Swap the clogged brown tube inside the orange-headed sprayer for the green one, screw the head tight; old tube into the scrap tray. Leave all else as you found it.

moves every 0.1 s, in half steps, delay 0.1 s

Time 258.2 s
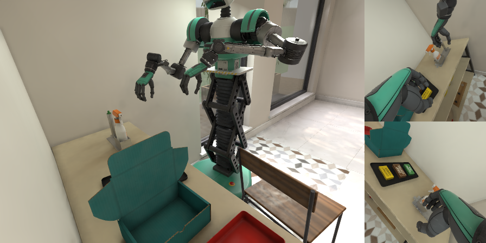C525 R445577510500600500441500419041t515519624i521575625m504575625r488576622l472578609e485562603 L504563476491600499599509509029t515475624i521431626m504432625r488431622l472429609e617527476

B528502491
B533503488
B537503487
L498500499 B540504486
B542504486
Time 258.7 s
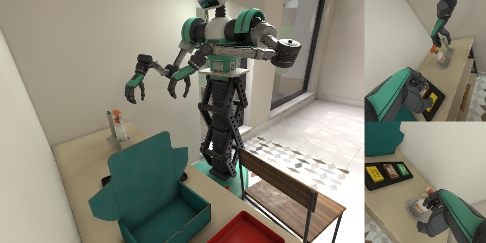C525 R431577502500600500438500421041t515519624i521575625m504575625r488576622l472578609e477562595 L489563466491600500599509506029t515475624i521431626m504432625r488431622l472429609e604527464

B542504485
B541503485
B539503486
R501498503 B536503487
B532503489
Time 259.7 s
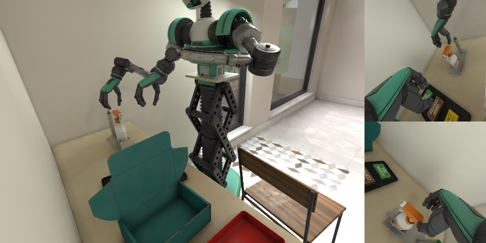C525 R404577489500600500432500426041t515519624i521575625m504575625r488576622l472578609e456562577 L459564448492600501600508498029t515475624i521431626m504432625r488431622l472429609e571527436

hold
hold
hold
hold
hold
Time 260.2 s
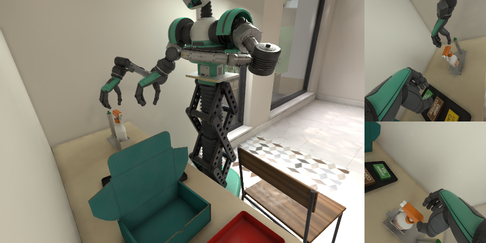C525 R404577489500600500432500426041t515519624i521575625m504575625r488576622l472578609e455562577 L459563448491600501600509498029t515475624i521431626m504432625r488431622l472429609e571527436

Le498516506
Le495536513
L501500503e492550520
Le489552523
Le487554527
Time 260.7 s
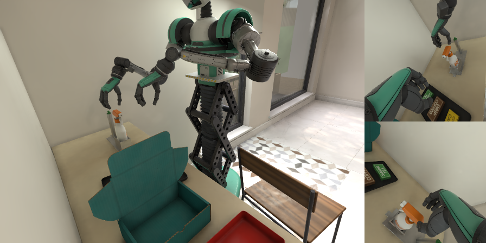C525 R404577489500600500432500426041t515519624i521575625m504575625r488576622l472578609e455562577 L459563448491600501600509498029t515475624i521431626m504432625r488431622l472429609e570533438

L497500501e484556530
L499500502e485546526
Le492524514
hold
hold
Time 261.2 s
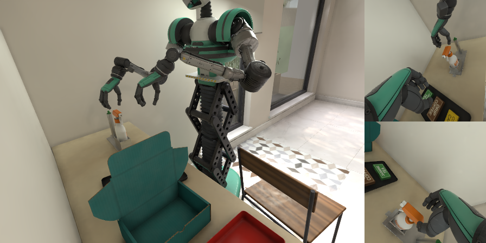C525 R404577489500600500432500426041t515519624i521575625m504575625r488576622l472578609e455562577 L459563448491600501600509498029t515475624i521431626m504432625r488431622l472429609e567544444

hold
R503514499
R504530500t500502500i500497500m500497500r500497500l500497500
R504540500t500504500i500495500m500495500r500495500l500494500
R503540499i500495500m500495500r500495500
R500536500t500504500i500495500m500495500r500495500l500495500
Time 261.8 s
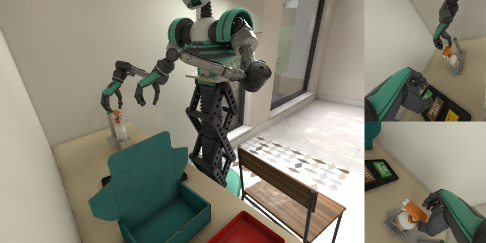C525 R404582489500600500432500426037t515520624i521573625m504572625r488573622l472575609e457563578 L459563448491600501600509498029t515475624i521431626m504432625r488431622l472429609e567544444

R500528500t500503500i500495500m500495500r500495500l500495500
Rt500504500i500495500m500495500r500495500l500495500
R502506501t500504500i500495500m500495500r500495500l500495500
R500500500500502500500t500504500i500495500m500495500r500495500l500495500
R500500500500498500500t500504500i500499500m500495500r500495500l500495500
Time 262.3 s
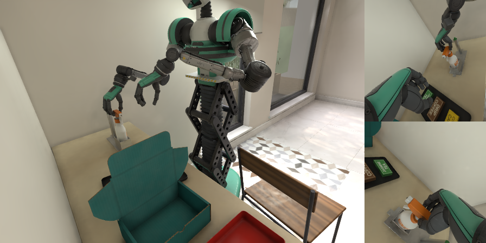C525 R405588489500600500432500426023t515526624i521565626m504564625r488564622l472566609e458564579 L459563448491600501600509498029t515475624i521431626m504432625r488431622l472429609e567544444

R500500500500476500500t500499500m500495500r500495500l500495500
R499500502500450500500t500508498i500494498m500498499r500495500l500495500
R499500502500420500500t502525492i499485495m500495497
R499500502498398499500t504539483i499478492m500491496
R499498502498388499500t504542479i499476490m501489495r501493497
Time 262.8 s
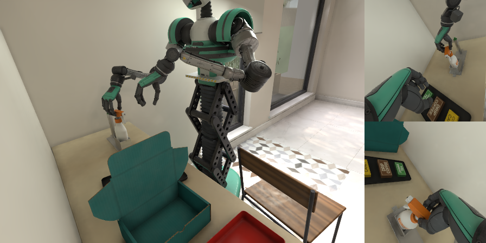C525 R405588489499600501466501406019t516528624i521563625m504561625r488558622l472559609e454562582 L459563448491600501600509498029t515475624i521431626m504432625r488431622l472429609e567544444

R498498499498384499500i499474489m501488494
R498498499498384499500i499472489l500499500
R500498500499388497500
R500498500499404497500t502542479i494474489m500488495r500494498
R500498500498426499500t500532487i496480492m500491496r500496498
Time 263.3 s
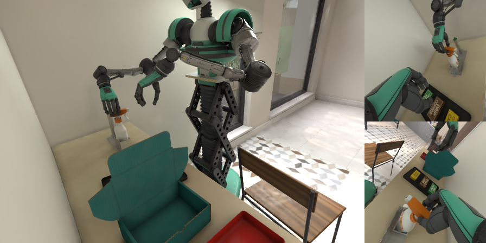C525 R404588489500600500558500419017t518529624i524563626m504560625r488557622l472558609e442547572 L459563448491600501600509498029t515475624i521431626m504432625r488431622l472429609e567544444

R500496500500458500500t500512497i498493498m500497499r500498499
R501494503t500500499i499501500m500501500r501500500l500501500
R499484502500496500500t500499500i501501500r500502500l500502500
R500472500500502500500t499499500i501501500m500502500r500503500l500503500
R501462498500516500500t499499500i501501500m500503500r500503500l500503500
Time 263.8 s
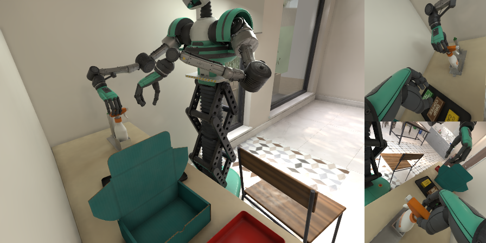C525 R404586489500600500577500436022t519526624i524566626m504562625r488558622l472559609e439538562 L459563448491600501600509498029t515475624i521431626m504432625r488431622l472429609e567544444

R502462501500536500500t499496499i500505499m500506500r500507500l500507500
R501476503502566501500t498492500i498510499m500511500r500514500l500516500
R501490503502592501500t498492500i497509499m500510500r500514500
R502500501500608500500t498496500m500507500l501510500e537574570
R502500501500612500500i498501500
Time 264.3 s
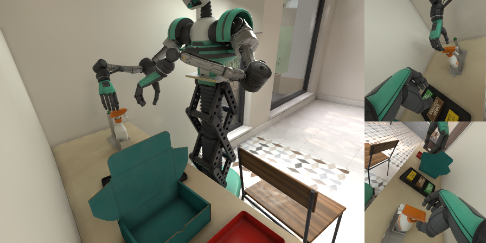C525 R404580489499600501536501407041t516518624i522575625m504573625r488574622l472575609e441547573 L459563448491600501600509498029t515475624i521431626m504432625r488431622l472429609e567544444

R503498499500610500500t499500500
R503498499500610500500
R501500498500610500500
R501502498500610500500r499500500e546532471
R501500496502612501500e540520453
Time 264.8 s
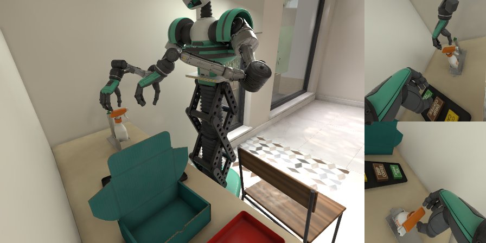C525 R404580489500600500444500417042t515518624i521576625m504575625r488576622l473578609e451559582 L459563448491600501600509498029t515475624i521431626m504432625r488431622l472429609e567544444

R503500497502612501500e516498448
R501498496504610501500e483472450
R500500500504610500500e466454444
R497500501504612500500e483454424
R497498501502610501500
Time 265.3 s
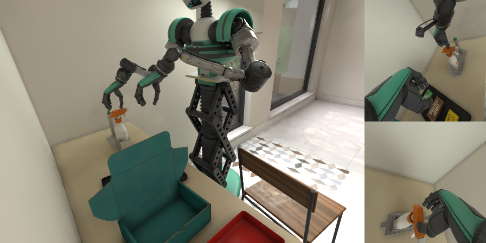C525 R405580489501600500400500498042t515518624i521576625m504575625r487576622l473578609e452557571 L459563448491600501600509498029t515475624i521431626m504432625r488431622l472429609e567544444

R501498498502600501500
R501498498502590501500e535462406
R501504498503576499500t500504500i500496500m500496500r500495500l500496500e548466411
R504522500503552499500i500495500
R504538500503528499500t500504500i500495500m500495500r500495500l500496500e510484476
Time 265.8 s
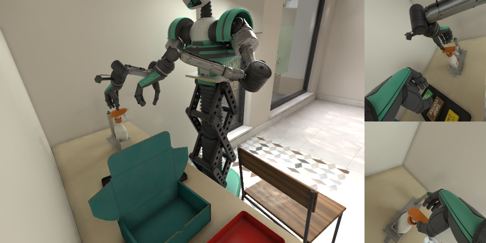C525 R404580489500600499428501570038t515520624i521573625m504573625r487573622l473575609e459549549 L459563448491600501600509498029t515475624i521431626m504432625r488431622l472429609e567544444

R502538501t500504500i500495500m500495500r500495500l500496500e492492499
R499530502i500495500m500496500r500495500l500495500e489496506
R499516502500500500500t500503500i500495500m500495500r500495500l500495500
Rt499504500i500495500m500495500r500495500l500495500
Ri500495500m500495500r500495500l500495500
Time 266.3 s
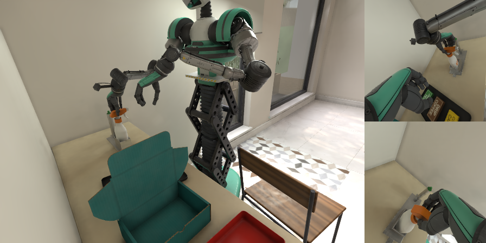C525 R404588489500600500434500575026t516525624i521565625m504566625r487565622l472568609e459546546 L459563448491600501600509498029t515475624i521431626m504432625r488431622l472429609e567544444

Rt500504500i500495500m500495500r500495500l500495500
Rt500499500i500500499m500495500r500495500l500495500
Rt500504499i500497499m500500499r500496500l500495500
R500498500500494500500t502521494i500490497m500497498
R501498498500460500500t503535487i499483494m500494497r501496499e481526542
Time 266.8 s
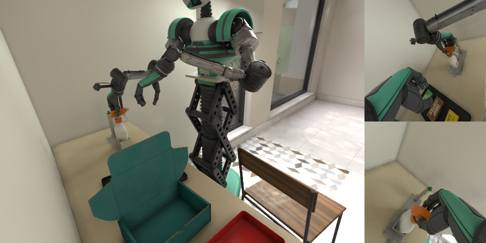C525 R404587489500600500434500575021t515526624i521562625m504561625r487559622l472560609e459546546 L459563448491600501600509498029t515475624i521431626m504432625r488431622l472429609e567544444

R501500498498422499500t503532488i499482494m500493497r501495498
R504502501498394499500t501528490l500499500
R504500500498382499500t500525491i500482494m501493498e469542610
R506502500500378500500t498523492m501494498r500497499
R504502500500378500500t498523492i500483494r500498499
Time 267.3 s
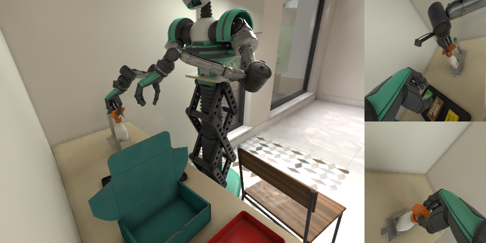C525 R405587488500600500400500509018t518529624i521563626m504561625r487557622l472558609e454556564 L459563448491600501600509498029t515475624i521431626m504432625r488431622l472429609e567544444

R506502500500378500500t498522492m500495498
R506500500499378497500
R506500502499378497500t497521493i499484495
R505500504499378497500
R505500504498378499500
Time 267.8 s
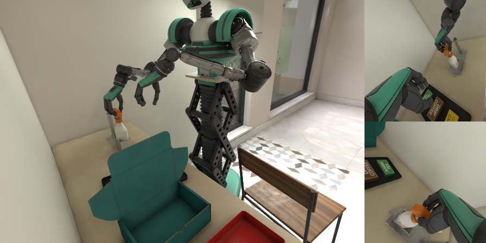C525 R406587488500600501443501418018t517529624i522563626m504561625r487558622l472558609e445555586 L459563448491600501600509498029t515475624i521431626m504432625r488431622l472429609e567544444

R505500504497380497500
R502500505497380497500i499485495
R502500505499380497500
R500500504498384499500
R501498503498396499500t498516495i499489496m500497499r501498499
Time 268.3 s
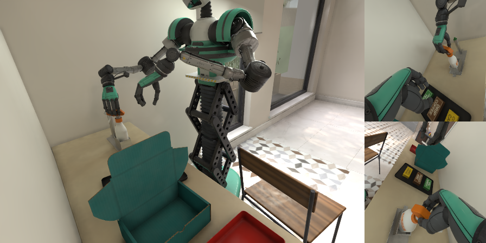C525 R406587489499600500541501409019t516528624i521563626m504561625r487558622l472558609e437545582 L459563448491600501600509498029t515475624i521431626m504432625r488431622l472429609e567544444

R501496503498434499500t499506499i500496499m500499500r500499500
R501494503500472500500t500499500i500501500m500501500r500501500l500501500
R499484502t500499500i500502500m500501500r500502500l500502500
R499474502500502500500t500499500i500502500m500502500r500503500l500503500
R496462500500516500500t500499500i500502500m500503500r500503500l500503500
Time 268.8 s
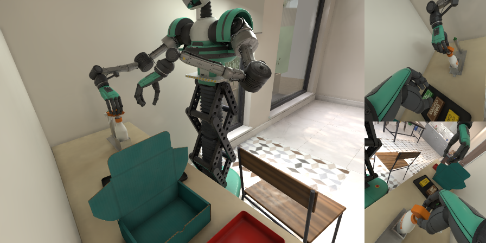C525 R406585489500600500573500431023t516526625i521565626m504562625r487559622l472560609e436538569 L459563448491600501600509498029t515475624i521431626m504432625r488431622l472429609e567544444

R489462500500536500500t500496500i500506500m500506500r500507500l500507500
R491476501502570501500t499491500i500510500m500511500r500514500l500513500
R497492501502600501500t499493499m500510500r500513500l501512500
R501498503500614500500i500504499l500510500
R502498501500618500500t499499500
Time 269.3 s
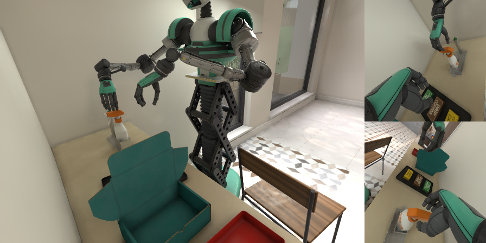C525 R405579489499600501527501404041t516518624i521575626m504574625r487574622l473574609e436542581 L459563448491600501600509498029t515475624i521431626m504432625r488431622l472429609e567544444

R503500499500618500500
R503500497500618500500
R501500496500618500500t500501500e530534479
R499500497502618501500
R498500499502620501500
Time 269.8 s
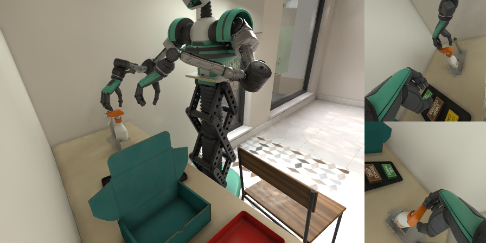C525 R405579489501600500432500427042t515518624i521575625m504575625r487576622l472578610e441550589 L459563448491600501600509498029t515475624i521431626m504432625r488431622l472429609e567544444

R500500500502620501500
R501500498504620501500
R501500498504616501500
R503500499504606500500
R502500501503596499500
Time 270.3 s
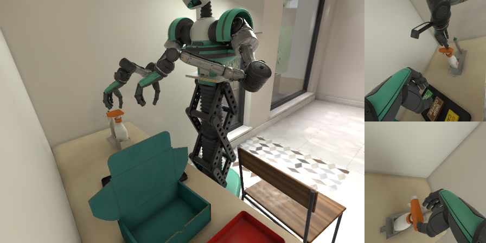C525 R405579489500600499402500519042t515518624i521575625m504575625r487576622l472578610e449553568 L459563448491600501600509498029t515475624i521431626m504432625r488431622l472429609e567544444

R502506501503580499500t500505500i500497500m500496500r500495500l500496500e535474417
R502524501504556500500i500496500m500495500
R504536500504530500500t500505500i500496500m500495500r500495500l500496500e511488472
R502538501502512501500t500504500i500496500m500495500r500495500l500496500
R499530502t500504500i500496500m500495500r500495500l501495500
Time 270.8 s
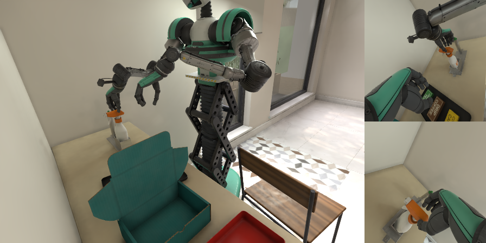C525 R405584489500600500424500565032t515523624i521571625m504570625r487570622l472573610e456548551 L459563448491600501600509498029t515475624i521431626m504432625r488431622l472429609e567544444

Rt500504500i500496500m500495500r500495500l501495500
Rt500504500i500496500m500495500r500495500l500495500 L500498500
Rt500505500i500496500m500495500r500495500l500495500
Rt499500500i500501500m500495500r500495500l500495500
R500500500500498500500t500501500i499500500m500499500l500495500
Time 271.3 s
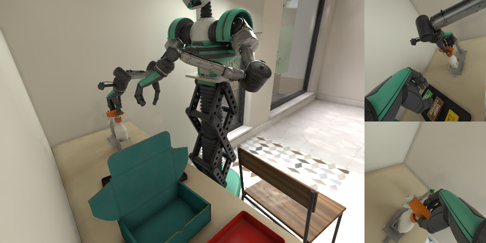C525 R405587489500600500424500565022t515527625i521566625m504562626r487562622l472565610e456549552 L459563448491600501600509498029t515475624i521431626m504432625r488431622l472429609e567544444

R500500500500474500500t500509498i500496499m500499499
R500500500498442499500t501518495i500492498m500497498
R501500503498410499500t502523492i500489497m501495498
R501500503500392500500t501521493i500488497e469530606
R502500501500382500500i499487496m500494497r500499500
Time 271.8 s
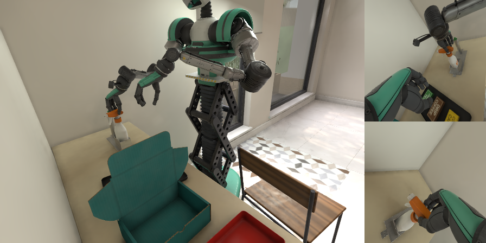C525 R405587489500600500403500526019t517530624i521567625m504562625r487559622l472561610e454554561 L459563448491600501600509498029t515475624i521431626m504432625r488431622l472429609e567544444

R502500501499380497500t499520493
R502500501499378497500
R502500501498378499500e462480586
R502500501498378499500
R502500501497380497500
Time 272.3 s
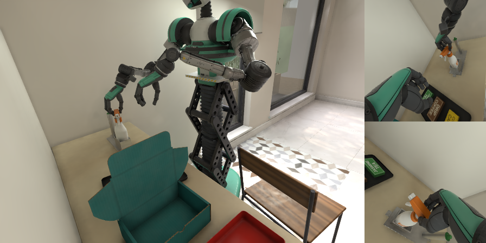C525 R405587489499600501429500430019t517530624i520567625m503562625r487559622l472561610e445555586 L459563448491600501600509498029t515475624i521431626m504432625r488431622l472429609e567544444

R499500502497382497500
R499500502497384497500
R499498502499382497500
R500498500499380497500
R500498500498390499500
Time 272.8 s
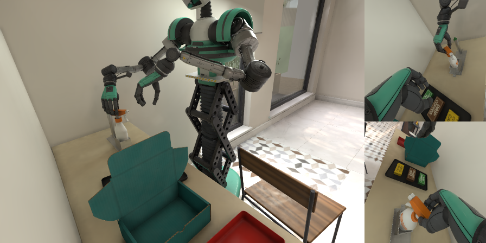C525 R405587489499600501523501403019t516530624i520567625m503562624r487559622l472561610e437546587 L459563448491600501600509498029t515475624i521431626m504432625r488431622l472429609e567544444

R500498500498404499500t499518494i501488497m501495499
R500496500498434499500t499508498i500494499m500498500
R500494500t500499500i499500500m500500499
R501486503i499501500m500501499r500501500l500501500
R501476503t500499500i500502500m500502500r500502500l500502500
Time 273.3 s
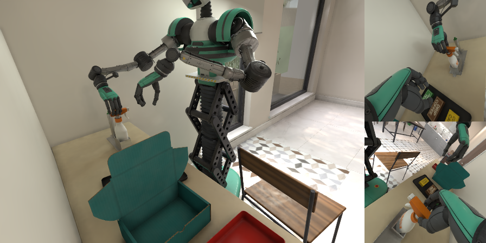C525 R405586489500600500572499431022t516528624i520568625m503563625r487559622l472561610e436536569 L459563448491600501600509498029t515475624i521431626m504432625r488431622l472429609e567544444

R499466502502512501500t500499500i500502500m500502500r500503500l500503500
R497462501502528501500t500497500i500504500m500504500r500505500l500505500
R497472501502556501500t499490500i501509500m500510500r500514500l500510500
R497488501500584500500t499491500i501506500r500514500l500511500
R499498502500604500500i501502500m501506501l500510500
